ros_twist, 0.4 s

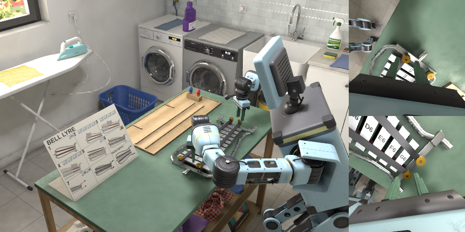R 324 -368 91, -2 0 -100, 47 -88 -1, 37. L 513 70 93, 0 -1 -100, 100 -3 0, 37. Base. Camera 408 1421 1145, 14 -85 -51, -99 -16 0

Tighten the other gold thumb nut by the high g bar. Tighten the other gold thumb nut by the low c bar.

right_twist: {linear: {x: 0.000, y: -0.002, z: -0.052}, angular: {x: 0.02, y: -0.02, z: 0.42}}
right_gripper: {position: 0.037}
left_twist: {linear: {x: -0.005, y: -0.007, z: -0.053}, angular: {x: 0.01, y: -0.02, z: 0.31}}
left_gripper: {position: 0.037}
cmd_vel: {linear: {x: 0.000, y: 0.000}, angular: {z: 0.000}}
